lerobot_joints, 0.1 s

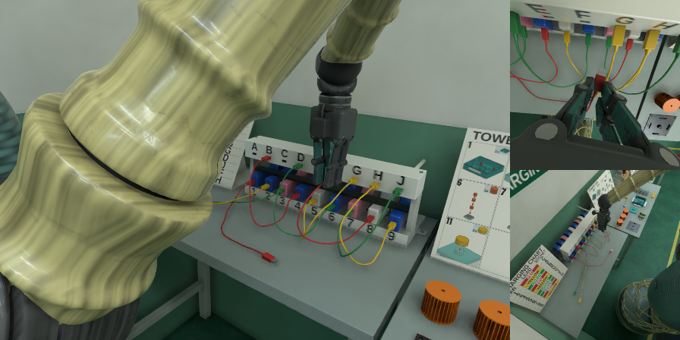R joints 157 31 15 115 -43 -56 51, 646 -298 169, -1 -1 -100, -35 -94 1, 15. Torso joints 500. Base. Camera -48 -472 435, 84 42 -34, 46 -89 2
{"j1.pos": 156.8, "j2.pos": 30.8, "j3.pos": 14.8, "j4.pos": 114.6, "j5.pos": -42.5, "j6.pos": -56.4, "j7.pos": 50.8, "grip.pos": 13, "t1.pos": 500.4, "forward.pos": 0.0, "left.pos": 0.0, "turn_left.pos": 0.0}

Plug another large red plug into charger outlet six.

{"j1.pos": 151.8, "j2.pos": 31.0, "j3.pos": 19.2, "j4.pos": 110.4, "j5.pos": -44.5, "j6.pos": -57.5, "j7.pos": 43.2, "grip.pos": 7, "t1.pos": 500.3, "forward.pos": 0.0, "left.pos": 0.1, "turn_left.pos": 0.0}
